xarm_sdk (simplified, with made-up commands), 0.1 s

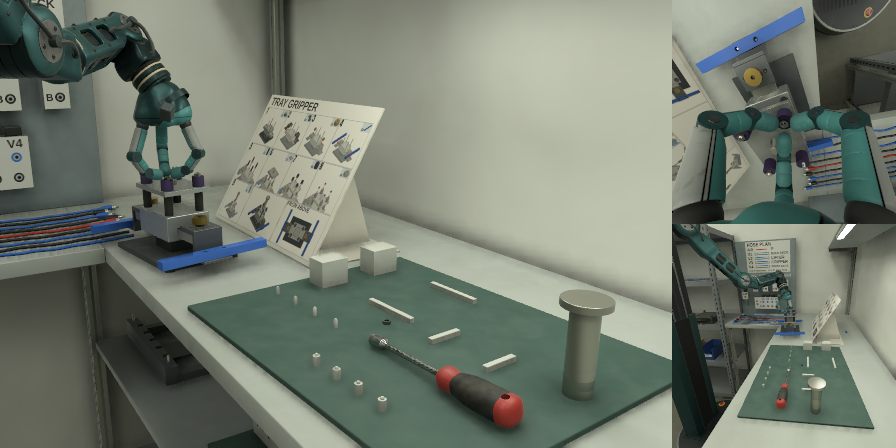R 464 328 149, 0 0 -100, -73 69 0, 16, tips 0 -16 137, 15 8 137, -14 8 137. Base. Camera 112 -756 361, 52 81 -26, 84 -54 0
arm.set_servo_cartesian([463.6, 327.7, 149.4, -180.0, -0.1, -133.4])
arm.set_gripper_position(92)
arm.move_thumb(0.0, -16.0, 136.8)
arm.move_index(14.6, 8.5, 136.9)
arm.move_middle(-13.8, 8.0, 136.9)
base.move(0.0, 0.0, 0.0)

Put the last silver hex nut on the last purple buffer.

arm.set_servo_cartesian([464.9, 322.3, 175.3, -179.9, -0.1, -133.5])
arm.set_gripper_position(123)
arm.move_thumb(0.0, -19.5, 136.9)
arm.move_index(15.6, 9.4, 136.9)
arm.move_middle(-16.4, 9.8, 136.9)
